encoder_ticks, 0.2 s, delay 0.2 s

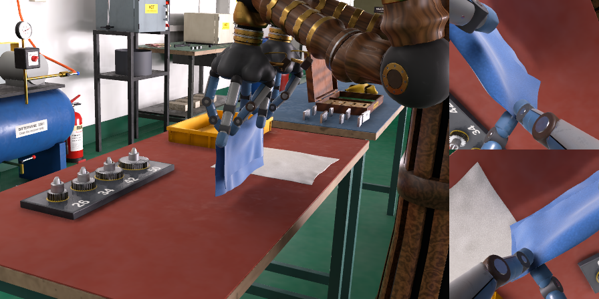R joints 6 -28 -9 136 -3 -102 -11, 342 -196 170, 10 3 -99, 97 22 10, 0, tips 0 2 177, 116 0 177, 0 22 176, -116 0 177. L joints 2 -19 -37 127 -17 -107 41, 339 17 173, 10 4 -99, -97 -22 -11, 0, tips 0 -4 177, 115 0 177, 1 -23 177, -123 0 175. Torso joints 599. Base. Camera -106 1048 424, 40 -88 -26, -91 -42 4
2113,1729,1940,3594,2015,885,1921,0,0,2,177,116,0,177,0,22,176,-116,0,177,2066,1829,1625,3493,1852,834,2512,0,0,-4,177,115,0,177,1,-23,177,-123,0,175,599,0,0,2048

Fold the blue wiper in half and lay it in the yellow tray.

2149,1783,2063,3563,2083,862,1797,0,0,6,175,115,0,177,0,16,173,-116,0,177,2070,1982,1482,3378,1930,798,2690,0,0,-8,175,116,0,177,0,-16,174,-129,0,171,599,0,0,2048
